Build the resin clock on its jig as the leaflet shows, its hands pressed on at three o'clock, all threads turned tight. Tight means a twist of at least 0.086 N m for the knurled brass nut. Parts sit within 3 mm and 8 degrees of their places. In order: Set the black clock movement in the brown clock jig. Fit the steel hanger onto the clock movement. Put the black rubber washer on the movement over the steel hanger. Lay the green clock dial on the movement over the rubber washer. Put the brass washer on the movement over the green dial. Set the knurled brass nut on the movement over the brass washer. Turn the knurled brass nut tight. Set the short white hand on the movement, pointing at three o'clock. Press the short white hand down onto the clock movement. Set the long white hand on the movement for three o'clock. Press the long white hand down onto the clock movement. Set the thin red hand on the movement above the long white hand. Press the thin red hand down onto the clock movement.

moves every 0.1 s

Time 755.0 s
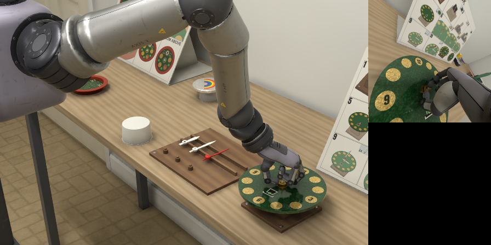C528 R546671499500600500598500478006t514525590i515550591m506537553r492536547e506563469

R497501500500556500500
R497501500500552500500
R498501501500545500500t501506498i501495498
R498501501500532501500t500502499i500498499
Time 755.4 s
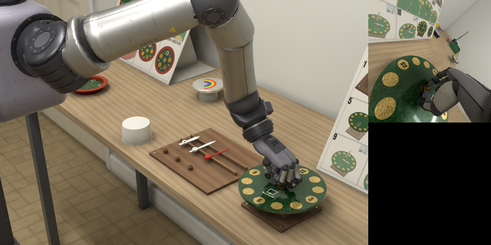C528 R545671499501600500568499426006t514525590i515550591m506537553r492536547e509566479

R499501501500519501500t500499500i500501500
R499501501500509500500t500497500i500502500
Rt499496501i499504500
R500499501t499495501i499504500
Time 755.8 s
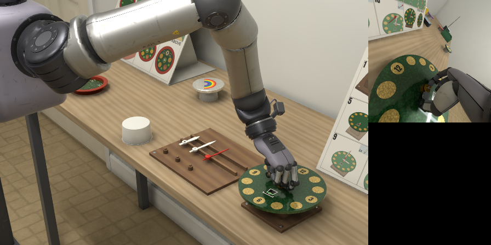C528 R545672499500600499554500416010t514523590i515553591m506537553r492536547e510567481

Rt500498500i500505500m500500501r500499501
Rm500499505r500499504
Ri500502500m500499506r500498505
Rm500499506r500499505
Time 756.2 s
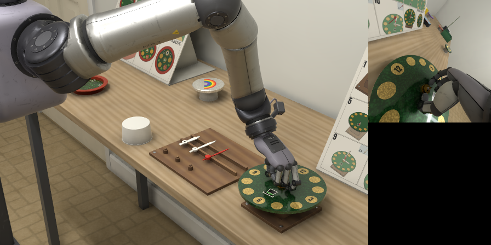C528 R545672499500600500554500416014t514521590i515557591m506536557r492534551e510567481

R499499500500498500500m500500504r500499504
R500499500500487500500m500500503r500500503e498497490
R500498500500473500500
R500498500500458500500r500500501
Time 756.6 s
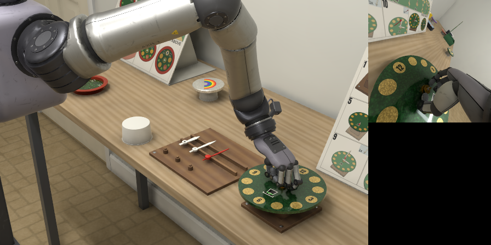C528 R545672499500600500564500423014t514521590i514557591m506536562r492534555e510567479

R500498500500449500500
R499498501500444500500
R499498502500443500500
R499499502500443500500e486497463
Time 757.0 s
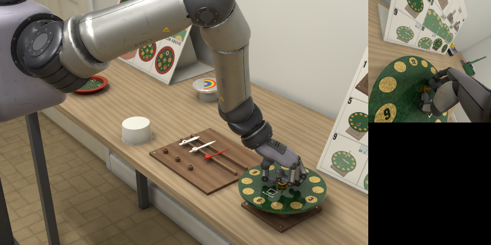C528 R546671499500600500596500474014t514521590i514557591m506536562r492534555e507563470

R500499502500444500500
R500500501500446500500
R500499501500447500500
R499500501500448500500
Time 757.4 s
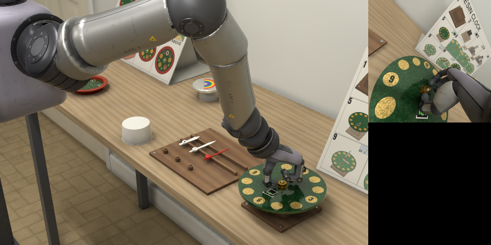C528 R546671499500600500593500536014t514521590i514557591m506536562r492534555e503563458

R499500501500447500500
R499500501500447500500
R499499501500447500500
R499499502500448500500e496532480
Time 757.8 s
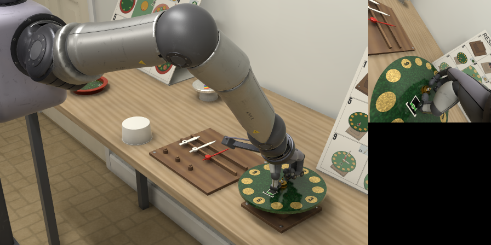C528 R546671500500600500555500583014t514521590i514557591m506536562r492534555e499571447

R498499501500448500500
R498500501500447500500
R498499500500444500500
R498499500500441500500
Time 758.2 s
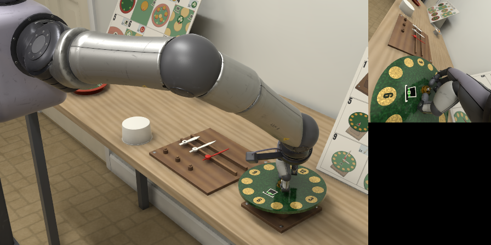C528 R546671500500600500497500600014t514521590i514557591m506536562r492534555e501581445

R498499502500438500500
R497499504500435501500
R496499504500431501500
R496499503500429501500
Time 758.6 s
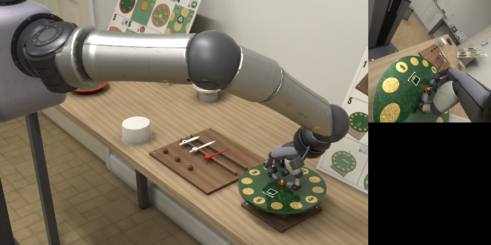C528 R546671500501600499430501572014t514521590i514557591m506536562r492534555e510584461

R496499502500430501500
R497499501500438501500
R497499500500449501500t500504500i500496500
R498500500500468500500t500505500i500495500
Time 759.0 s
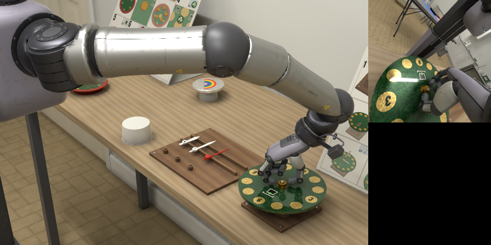C528 R545671500500600500400500506012t514522590i514557591m506536562r492534555e514586476

R499501500500484500500i500495500
Rt500499500i500495500
Rt500497500i500495500
Rt500498500i500499500
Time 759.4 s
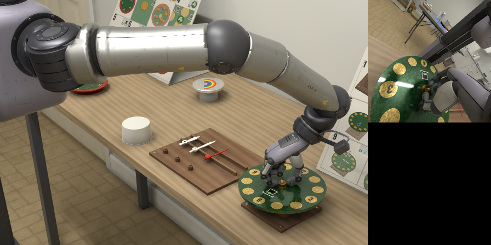C528 R545672500500600500400500491009t514522590i515550592m506536562r492534555e514586478

Rt501503499i501498498
R499500500500500500500t501508498i501496497m500500498r500500498
Rt501509497i501494497m500500497
R499499500500507500500r500500497
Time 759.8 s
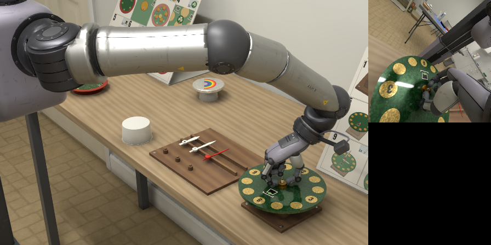C528 R545672500500600500400500492006t514525590i515551591m506536560r492534553e514586478

R499500501500521500500t501508497i501493497m500500497
R500500501500537500500r500500498
R501500501500551500500m500500497r500500498
R501500500500561500500
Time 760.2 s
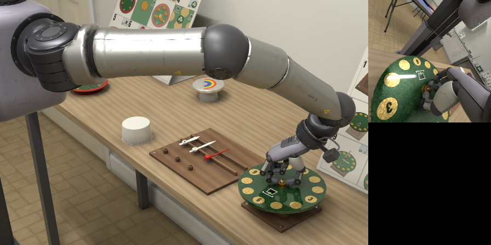C528 R545672501500600500406500533006t514525590i515551591m506536556r492534551e513586473

R501500500500566500500m500500497r500500498
R501500500500567500500
R501500499500567500500r500501498
R500500499501565500500m500501499
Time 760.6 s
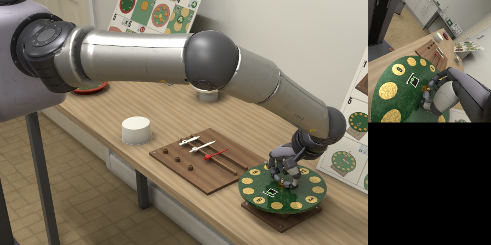C528 R546672500500600499455501589006t514525590i515551591m506536554r492534549e508583457

R500500499501562500500
R500500500501559500500
R500500500501556500500i502492496m500501499r500501499
R500500500501554500500
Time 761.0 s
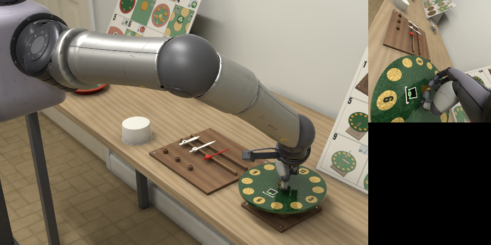C528 R546672500500600499521501598007t514525590i516551591m506538553r492535548e500580444

R499500500501553500500
R499500499500553500500
R499500499500554500500e510465532
R499500499499554499500
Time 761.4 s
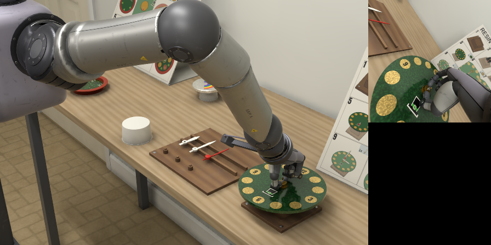C528 R546672500499600501574500568007t514526590i516551591m506538553r492536547e500569450

R499500498499554499500
R499500498499553500500e515484542
R498500499500554500500
R498500499500555500500
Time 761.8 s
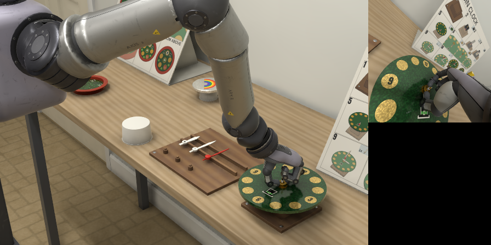C528 R546672499500600501599500512006t513526590i516550591m506538553r492536547e504562464

R498500499499557500500
R498500500499558500500e511502541
R498500500499558500500
R497500501500554500500
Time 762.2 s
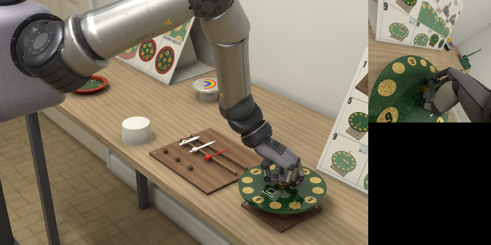C528 R545672499500600500585500448006t513526590i516550591m506538553r492536547e508562478

R498500501500549500500
R498500501500539500500t502504499i500496499
R498500501500526501500t501500500i500499500
R498500500500514501500t500498500i500501500
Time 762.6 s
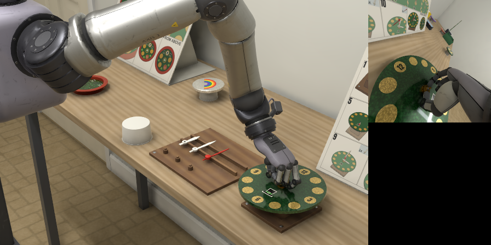C528 R545671499500600499557500418006t513526590i516551591m506538553r492536547e509565484

R499500500501506500500t500496500i500503499
Rt500495501i500504500
Rt500497500i500504500
R499499501500500500500i499504500m500499504r500499503
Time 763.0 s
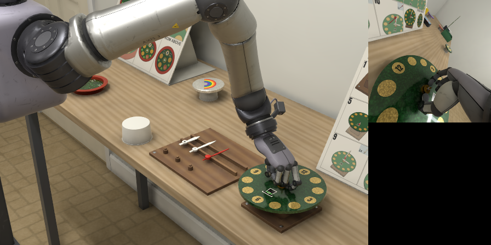C528 R545672499500600500554500416013t513521590i516555591m506538553r492535547e510565484

Rt501500500m500500505r500498505
Ri498502500m500500505r500498505
R500499500500498500500m500500505r500500505
R500499500500487500500
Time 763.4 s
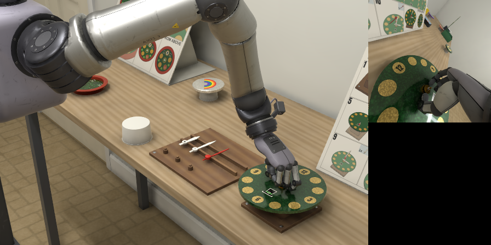C528 R545672499500600500555500416014t514521590i514557591m506537560r492534554e510565484

R500498500500474500500i500500501m500499503r500500502
R500498500500460500500r500500501
R500497500500450500500
R500498501500445500500m500500501e491491471
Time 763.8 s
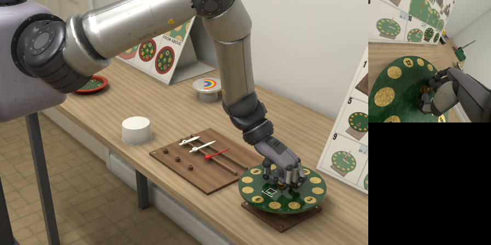C528 R546671499500600500586500449014t514521590i514557592m506536562r492534555e508562480

R499498501500444500500
R499499501500444500500
R499499501500445500500
R500500502500446499500
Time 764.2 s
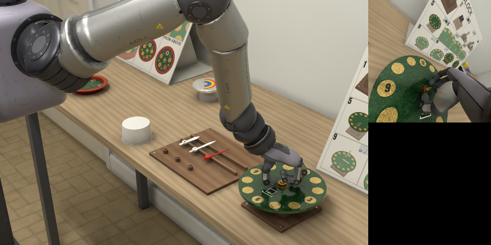C528 R546671499499600500599501511014t514521590i514557592m506537562r492534555e505561468

R500500502500448499500
R500500502500449499500
R499499501500449500500
R499499501500449500500
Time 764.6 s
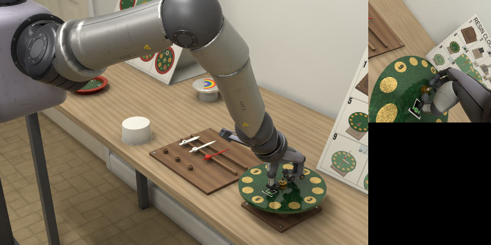C528 R546671500500600500576500565014t514521590i514557592m506537562r492534555e501565454

R499499501500449500500
R499500501500453500500e492534473
R499500501500460500500t501504500i500495500
R499500501500474500500t501505500
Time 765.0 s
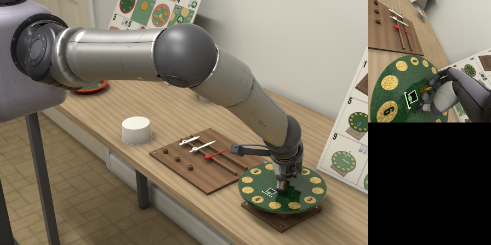C528 R546671500500600500533500594011t514523591i514555592m506537562r492534555e499576444

R499501501500486500500i501495500
Rt500503500i501495500
Rt500499500i500499500
Rt500500499i500497498m500500499
Rt501504497i501494496m500500497r500500498
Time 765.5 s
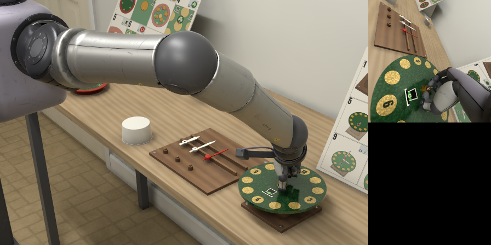C528 R546672500500600500525500597007t514525590i515551592m506537562r492534555e499579443

R499500500t501506497i502493496
Rt501504498i501495497m500500497r500500497
Rt501506498i501493497m500500497
Rr500500498
Ri501492497m500500497r500500498
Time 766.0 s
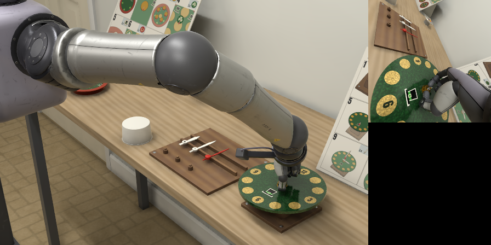C528 R546672500500600500526500597006t515526590i515551591m506537557r492534551e499579443

Rt501507498r500500498
R499500501500506500500t501510496i502488494m500500497r500500498
R499500501500516500500t502512495i503487493r500500498
R499501501500527500500t502513494i503486492m500501498r500501498
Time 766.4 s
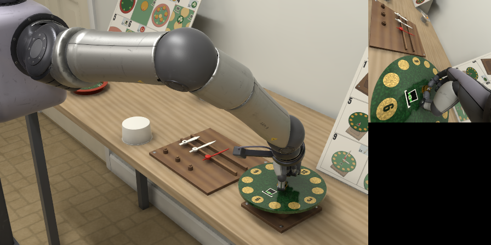C528 R546672500500600500535500594006t514526590i516551592m506537554r492534549e499577444

R499501500500537500500
R498501499500541500500
R499501499500540500500r500501499
R499501499499531500500
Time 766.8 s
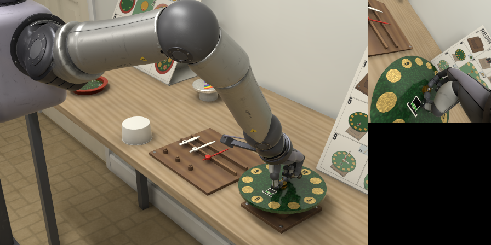C528 R546672500500600500571500570006t512526590i515551592m506538553r492535547e500569449

R499501499499519500500
hold
hold
hold
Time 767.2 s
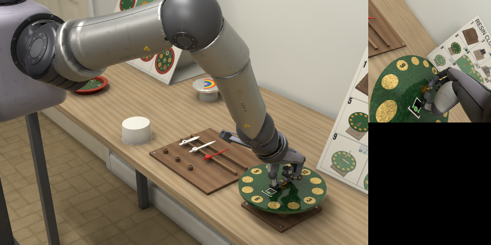C528 R546672500500600500579500562006t511526590i515550591m506538553r492536547e501566453

Rt506513494i503487493
hold
hold
R498501500500511500500
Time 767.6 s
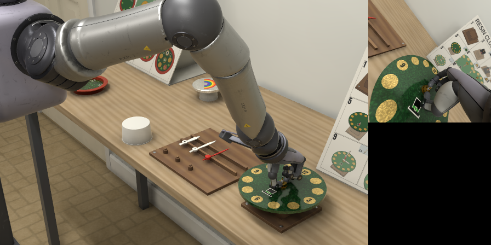C528 R546672500500600500579500562006t512526590i515550591m506538553r492536547e501566454

R498501500500522500500
R498501501500534500500
R498501500500540500500
R498501500500541500500e511492534
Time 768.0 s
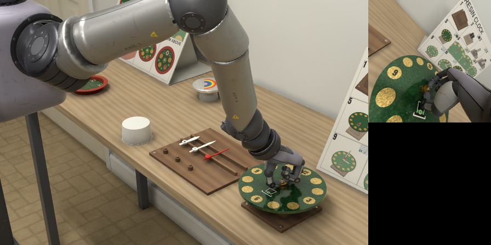C528 R546672499500600500596500529006t512526590i515550592m506538553r492536547e504562462

R498501500500537500500
R498501500500526500500
hold
Rt508513494
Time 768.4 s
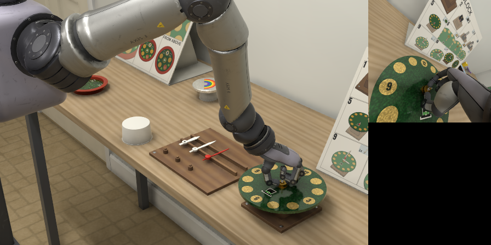C528 R546671499500600500600500502006t511526590i516550592m506538553r492536547e505561469

hold
hold
hold
hold
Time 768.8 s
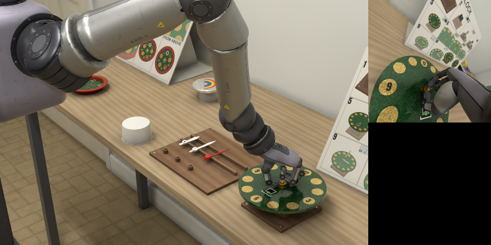C528 R546671499500600500600500502006t512526590i516550592m506538553r492536547e506561470

hold
hold
hold
R498501500500508500500
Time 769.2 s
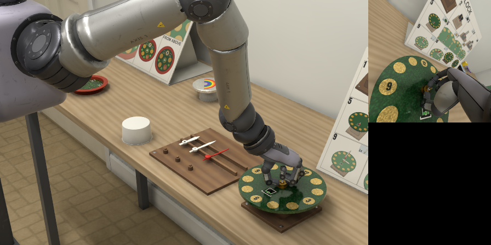C528 R546671499500600500600500501006t512526590i516550592m506538553r492536547e506561470

R498501500500514500500
R498501500500520500500t508514494
R498501500499520500500
R498501500499515500500
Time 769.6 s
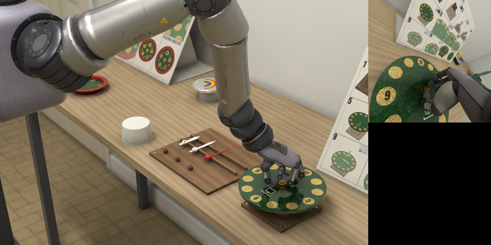C528 R546671500500600500598500482006t513526590i516551592m506538553r492536547e506560474

hold
R498501500500504500500
hold
hold
hold
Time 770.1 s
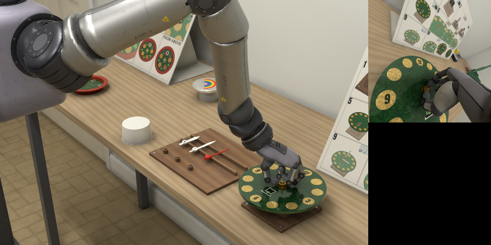C528 R546671499500600500597500477006t513526590i516551592m506538553r492536547e507560476

hold
Rt504507497i501493496
Rt499500500i500499500
Rt500498500i500501500
Rt500497500i500503500
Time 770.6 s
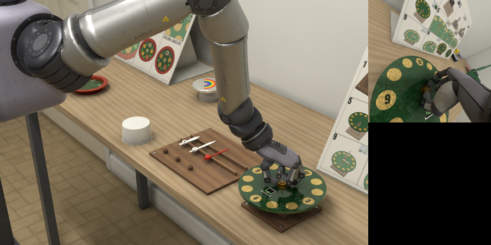C528 R546671499500600500597500477006t513526590i516551592m506538553r492536547e507560476

R499501500t500495501i500504500
Rt500497500i500504500
Rt500499500i499504500m500499502r500499502
Rt501501500m500499505r500499504
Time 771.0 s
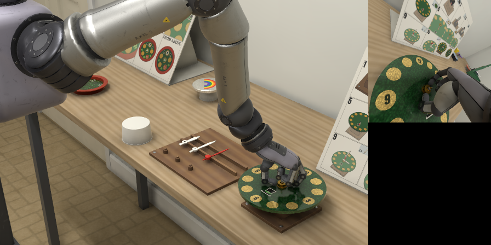C528 R546672499500600500597500477013t513521590i516556592m506537554r492536548e507560476

Rr500499504
Rt501500500m500500505r500499505
Rm500500504r500499504
Rm499500504
